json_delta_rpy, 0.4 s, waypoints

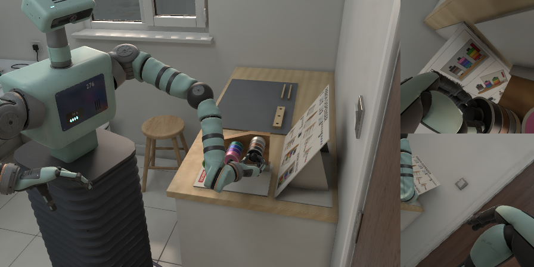R 397 -303 339, 35 36 -87, 61 61 50, 81, tips 13 -10 103, 18 89 104, 3 90 105. L 533 312 130, -34 94 5, -89 -34 31, 19, tips 12 -20 105, 18 -51 105, 3 -53 105. Base. Camera 1035 -660 875, -52 69 -51, 82 58 -5

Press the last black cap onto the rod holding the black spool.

{"right": {"position": {"x": 0.3, "y": -0.8, "z": -0.3}, "thumb": {"thumb_x": -0.1, "thumb_y": 0.1, "thumb_z": 0.0}, "index": {"index_x": 0.1, "index_y": -0.1, "index_z": 0.0}, "middle": {"middle_x": 0.0, "middle_y": -0.1, "middle_z": 0.0}}, "left": {"position": {"x": 6.9, "y": -19.1, "z": 3.3}, "rotation": {"roll": -0.4, "pitch": -0.2, "yaw": 0.0}, "grip": 0.70, "thumb": {"thumb_x": 1.0, "thumb_y": 14.7, "thumb_z": 0.0}, "index": {"index_x": 0.0, "index_y": -26.5, "index_z": -1.4}, "middle": {"middle_x": -0.1, "middle_y": -19.2, "middle_z": 0.3}}, "base": {"forward": 0.0, "left": -0.1, "turn_left": 0.0}}
